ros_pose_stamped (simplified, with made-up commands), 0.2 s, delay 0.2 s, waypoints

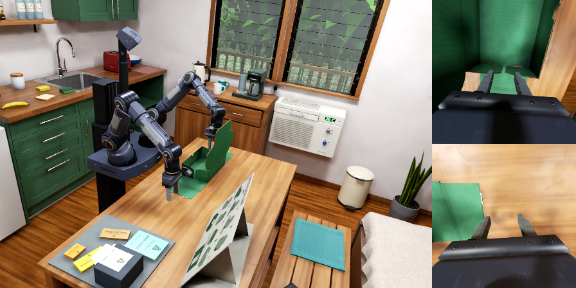R 508 -344 33, 5 0 -100, 3 -100 0, 60. L 520 113 85, 4 -10 -99, -100 1 -4, 46. Base. Camera 1082 -1385 899, -31 84 -44, 92 39 10
right_pose: {position: {x: 0.5083, y: -0.3442, z: 0.0334}, orientation: {x: -1.000, y: -0.014, z: -0.025, w: 0.001}}
right_gripper: {position: 0.0605}
left_pose: {position: {x: 0.5204, y: 0.1134, z: 0.0851}, orientation: {x: 0.700, y: -0.712, z: 0.050, w: 0.023}}
left_gripper: {position: 0.0459}
base: {forward: 0.0000, left: 0.0000, turn_left: 0.000}

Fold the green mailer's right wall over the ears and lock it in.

right_pose: {position: {x: 0.5101, y: -0.3360, z: 0.0131}, orientation: {x: -1.000, y: -0.006, z: -0.025, w: 0.000}}
left_pose: {position: {x: 0.5206, y: 0.1140, z: 0.0733}, orientation: {x: 0.701, y: -0.712, z: 0.046, w: 0.027}}
left_gripper: {position: 0.0479}
base: {forward: 0.0000, left: 0.0007, turn_left: 0.001}
